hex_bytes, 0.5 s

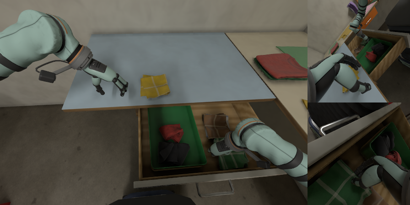R 283 536 132, 43 89 11, -89 44 -7, 9, tips 13 29 104, 18 50 105, 4 51 105. L -127 318 263, 0 100 0, -100 0 1, 51, tips 13 -8 104, 17 -71 105, 4 -71 105. Base. Head -5 38. Camera 567, 2 82 58, 100 -2 0

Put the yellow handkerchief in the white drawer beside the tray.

7FE83B7D764D80F816B658047C97FD7F683D8017FE82B8018008008008008008005EA800800800800800800800800800800800800800800
